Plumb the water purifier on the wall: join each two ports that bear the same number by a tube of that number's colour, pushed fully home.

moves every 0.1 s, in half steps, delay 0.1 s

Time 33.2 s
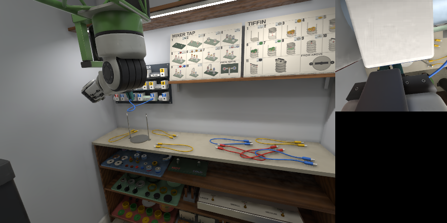C515 R428550539513594530593499464014e405519443

hold
R497500495504500501500
R494500489508498500500
R492498486511498498500
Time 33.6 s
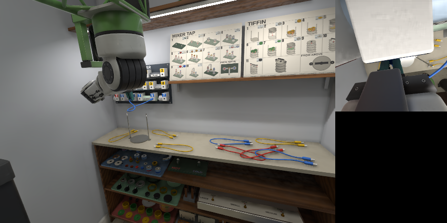C515 R427551538513594532593500464014e405520442

R494498489509500498500
R497498493505500497500
hold
R500500498500500500500
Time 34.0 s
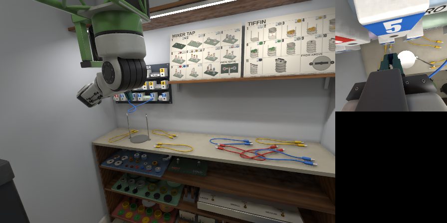C515 R426550536514592537594500465014e401524438

hold
hold
hold
hold
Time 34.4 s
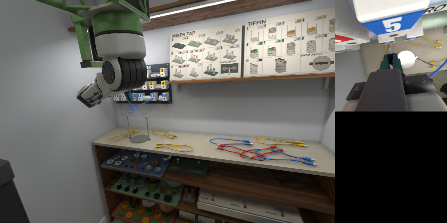C515 R426550536514592537594500465014e401524438

hold
hold
R498500500
hold
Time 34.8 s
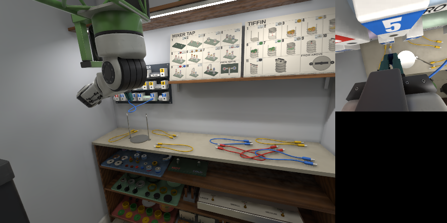C515 R426550536514592537594500465014e401524438

hold
hold
R502498502
R503496507
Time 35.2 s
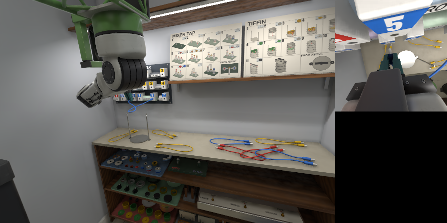C515 R426551536514592537594500465014e401524438

R504494509
R504496509
R504500511
R504500511
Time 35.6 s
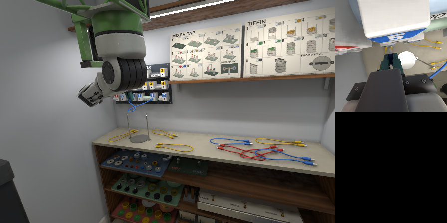C515 R427550538514592537594500465014e403523440

R504498511
R504498509
R504498511
R504498513
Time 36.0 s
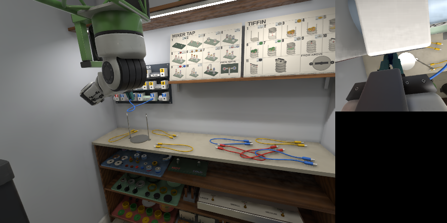C515 R427550540514592537594500465014e404522441

R505498515
hold
R502500509
hold
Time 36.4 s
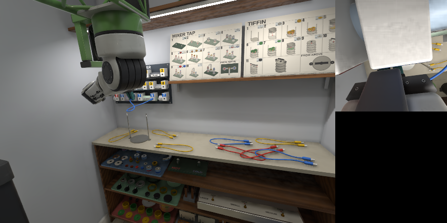C515 R428550541514592536593500464014e405521443

hold
R500500502502500500500
hold
hold
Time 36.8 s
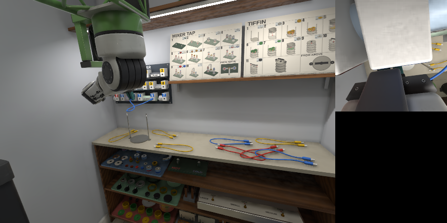C515 R428550541514592536593500464014e405521442

hold
hold
hold
R498498500502498500500
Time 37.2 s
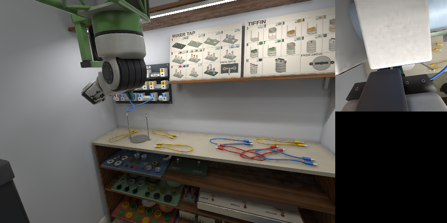C515 R428550541514592536593500464014e405521442

R498500498502498500510
R498498498502500500507
hold
R498498498
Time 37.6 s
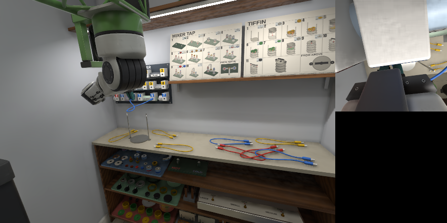C515 R428550541514592537594501465021e405522442

hold
hold
R500500500502500498500
R500500500520500492500
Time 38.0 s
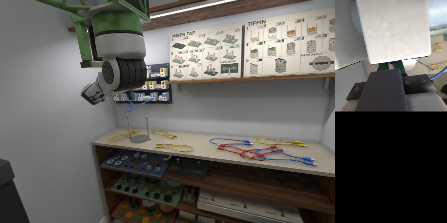C515 R428550541514592537594501465021e405522442

R500498500536500484500
R497498495529500489500
R497498495511500496500
hold
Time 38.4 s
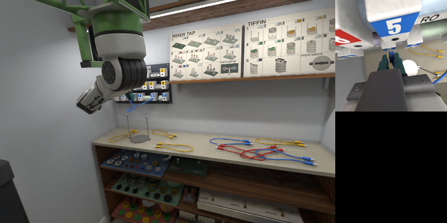C515 R427550540520582553594501465021e401531434

R500500498500500500479
R500500498500500500500
hold
hold
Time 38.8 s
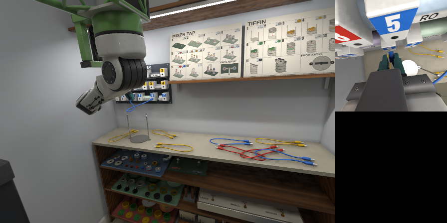C515 R427550540520582553594500465016e401532433

hold
hold
hold
hold
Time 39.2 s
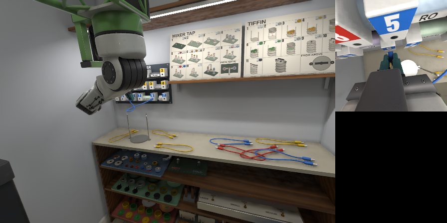C515 R427550540520582553593500464014e401532433

R502500502
R503500505
R503500507
R504500509
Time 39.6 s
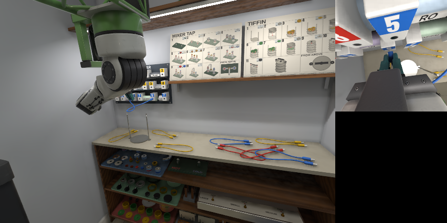C515 R428550540520583553593500465014e401532434

R509500516500498500500
R516500523
R520500526502500500500
R519500528502500500500
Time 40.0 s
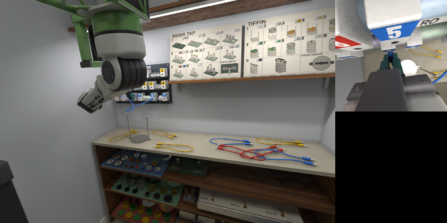C515 R428550541519584551594500465014e402531435

hold
R516500525
R507500516511502498500
R501500506
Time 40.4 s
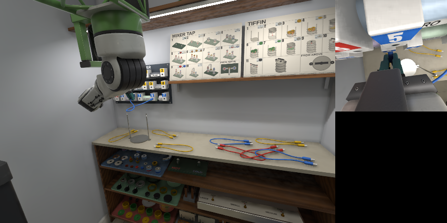C515 R428550541519585549594500465014e402529437

R501500504509500498500
hold
hold
R500500500500500500500
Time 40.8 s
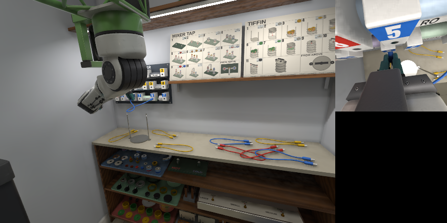C515 R428550541519583552594500465014e402531435

hold
hold
hold
hold
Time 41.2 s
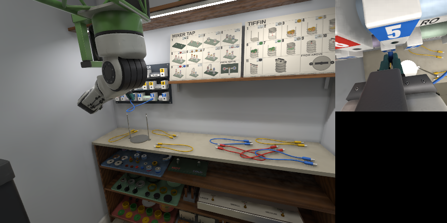C515 R428550541520583552594500465014e402531435

hold
hold
hold
R498500500500500500510
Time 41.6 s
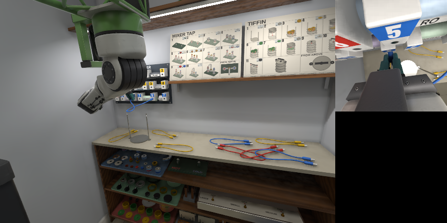C515 R428550541520583552594500465014e402531435

R498500500500500500507
hold
hold
hold
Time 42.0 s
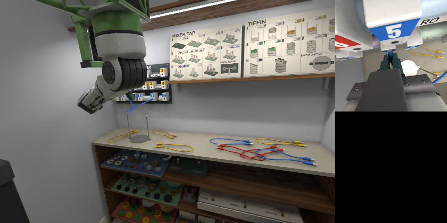C515 R428550541520583552594500465017e402531435

hold
R502498498500500500512
R498484487508498500500
R493462472520496502500
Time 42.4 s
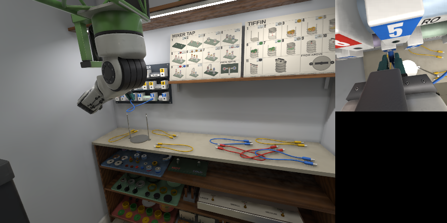C515 R428550541520583553594500465021e402531435

R498450457533492506500
R512450445545488510500
R534458437548484517500
R561468434546480525500
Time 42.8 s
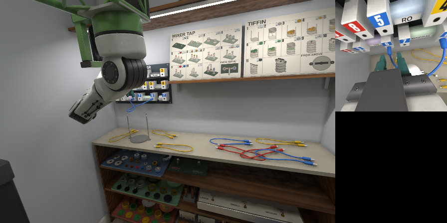C515 R429540531510567574595514474033e397540423

R586484435541480530500
R599500439531480532500e534540502
R606512447518482534500e540522534
R611520454508486534500e550508558
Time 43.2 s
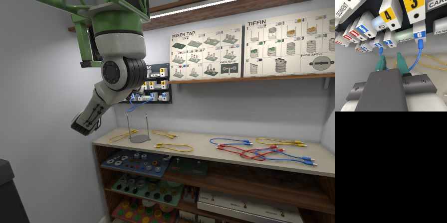C515 R447538518486545588591540495033e401552416

R612530458500490535500e560500572
R611536462493494535500e570490580
R608538465488498532500e576484582
R602538468484502530500e578484574
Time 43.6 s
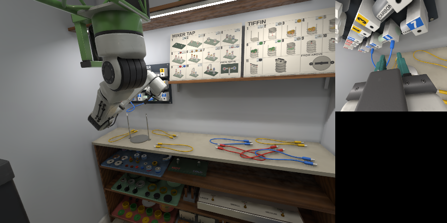C515 R474546509469540586577564498033e417551435

R591536472485504526500e585510547
R575530478486506522500e600570497
R563528479484506517500e609602460
R559530479484506517500e609592449
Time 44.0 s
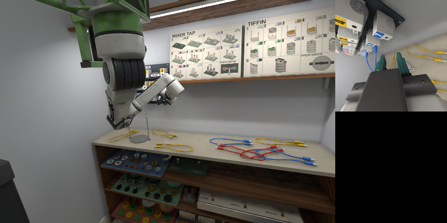C515 R490552504465544583566574489033e431557440

R576536474479512523500e620578447
R596546465473518525500e631568443
R599550460469524525500e623552444
R593548459467526522500e606536447
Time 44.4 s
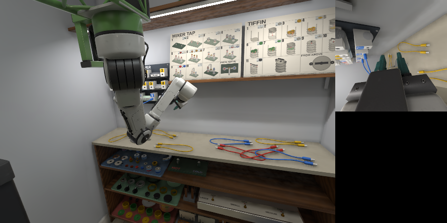C515 R508561498466553577552579468033e457574429

R590546456468528520500e593526448
R589546452466532516500e585518449
R585544451467534512500e577514449
R583542448466536510500e570508450
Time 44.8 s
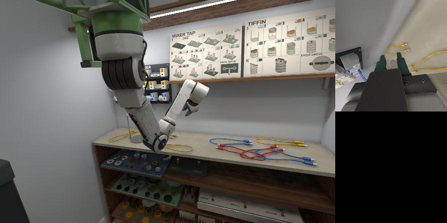C515 R526571489474568569531573440033e478580418

R584542445464536505500e568504450
R587544439463540501500e564502451
R592546434460544497500e560498452
R597544431459546490500e551494465
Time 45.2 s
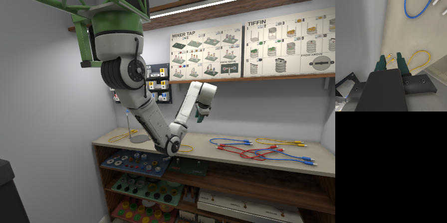C515 R545580477489584553508554416033e493581408

R600542431458544484500e538490483
R602542436459542478500e529488499
R606540443460540474500e527484507
R615538452459538470500e530480512
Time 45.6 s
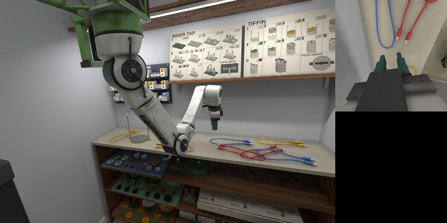C515 R567590464513596526484528405033e502579404

R621538464460536466500e537474517
R621538482462532464500
R620536498464526465500
R608534512471520468500
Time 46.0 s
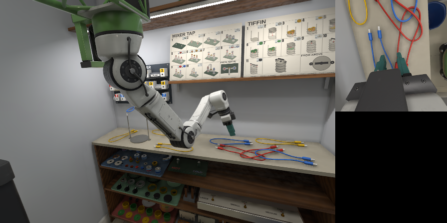C515 R592599458538592492463507407033e510574408

R592532521479514474500
R565530522485508481500
R539526518492502488500
R518518512497500495500
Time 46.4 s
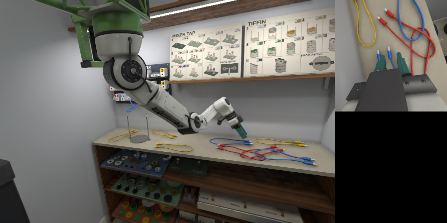C515 R610606460551582473454500411033e519562417

R505508507
hold
hold
R500500502
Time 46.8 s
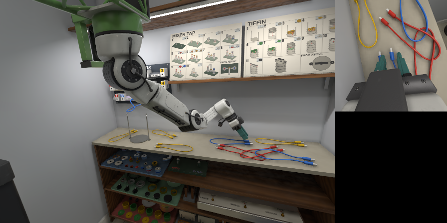C515 R611607461552581473455500411033e520560419

hold
hold
hold
R502514500
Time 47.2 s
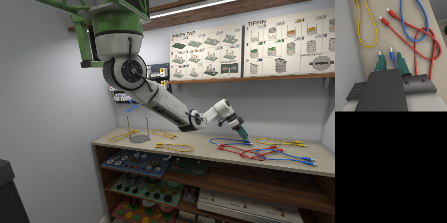C515 R611608462552581473455500411033e520560419

R504528499
R504536499
R504536499
R502530498
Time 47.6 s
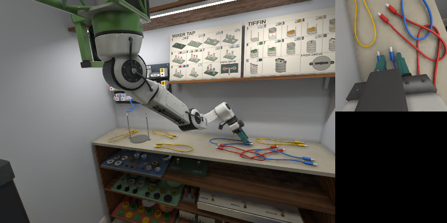C515 R612614462552581473455500411033e520559420

R502520498
R500510498
hold
hold
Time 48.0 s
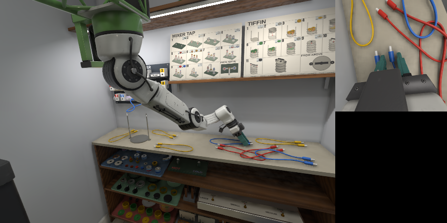C515 R612618461552581473455500411033e520558421

R500498500500500498467
hold
R500500500500500500500
hold
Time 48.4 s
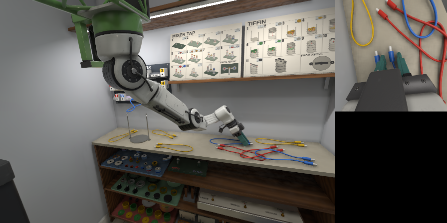C515 R612618461553581473455500411033e520558421

hold
R500498500
hold
hold
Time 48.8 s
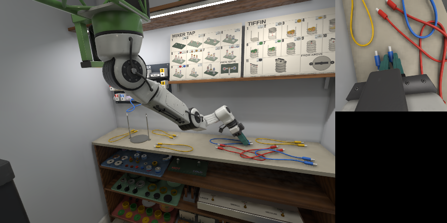C515 R612618461553581473455500411014e520558421

hold
hold
hold
hold
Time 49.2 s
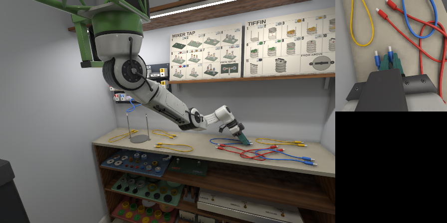C515 R613618461553581473455500411014e520558421

hold
R502498500
hold
hold
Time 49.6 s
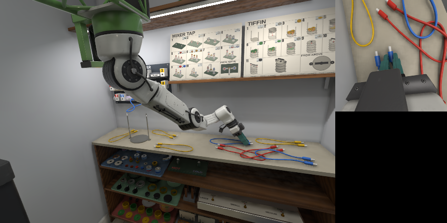C515 R613617461553581473455500411014e520558421

hold
R495480493504498499500
R490460488509496496500
R487438483514496492500
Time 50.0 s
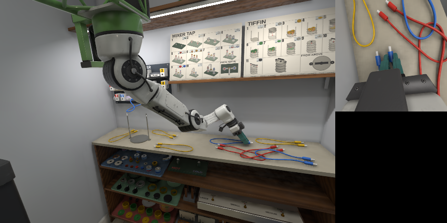C515 R612613460554581477456504410014e519563417

R485420481519494487500
R486402477527492485500
R486386475534490482500
R490374478536490482500
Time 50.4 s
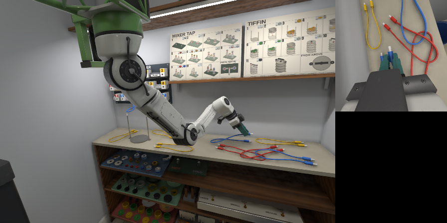C515 R609593456563578496463526411014e512574406

R492370480536490482500
R493370484537490485500
R494368487537492487500
R496368489535492488500
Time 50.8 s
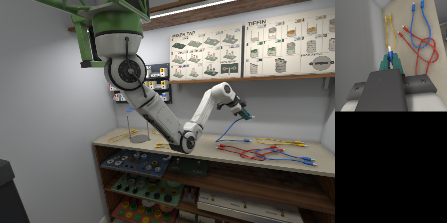C515 R607569452570569518472550418014e510576402

R496368491530492489500
R495368495528492491500
R490368498528494493500
R486370501525494495500e546458517
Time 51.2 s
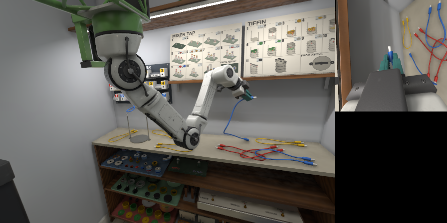C515 R606541451573558537481569430014e515573404

R481370503521492496500
R472374507514492499500
R461378515510492500500
R448390519504492501500
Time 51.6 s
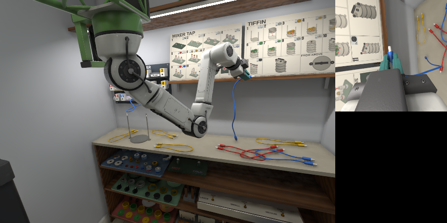C515 R600510452571550549486579440014e527558411

R437404521500492500500e534434537
R445430520496492499500e533450510
R463456513e543466467
R474476509496496499500e564470408
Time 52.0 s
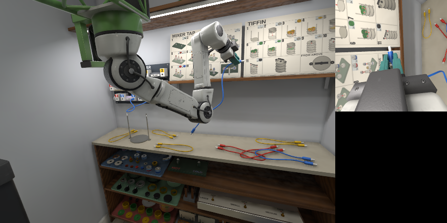C515 R589495456569550552489578438014e532549416

R476488508496496501500e564468396
R468488510494496501500e557456405
R443480520490492500500e563422404
R424476524486490499500e564392406
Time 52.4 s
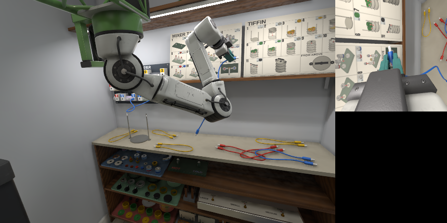C515 R580490459569552551492575434014e549536393

R409482530482488497500e553374425
R391490536478486496500e540362449
R381500539475484493500e524354480
R376508540473484491500e511360508
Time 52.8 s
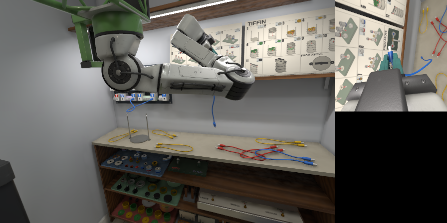C515 R561488464567556549500565424014e557515383

R376516542473482491500e497360526
R378524542476482489500e483352534
R380528542476480487500e466342542
R380536542474478487500e454364562
